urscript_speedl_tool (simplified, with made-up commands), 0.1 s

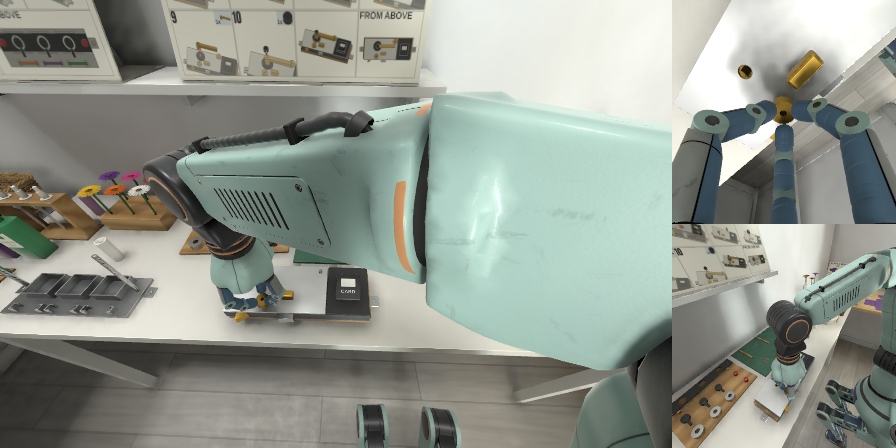R -139 387 197, 0 100 -1, 18 -1 -98, 16, tips 0 -16 146, 14 8 147, -13 8 146. Base. Head 3 45. Camera 468, 0 71 70, 100 0 0

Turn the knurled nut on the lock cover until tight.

speedl(in_tool([-0.001, 0.001, 0.030, 0.00, 0.06, -0.45]), a=5)
rq_move(227)
set_thumb([0.000, 0.000, 0.000])
set_index([0.000, 0.000, 0.000])
set_middle([0.000, 0.000, 0.000])
set_base([0.000, 0.000, 0.00])
set_head([0.00, 0.00])
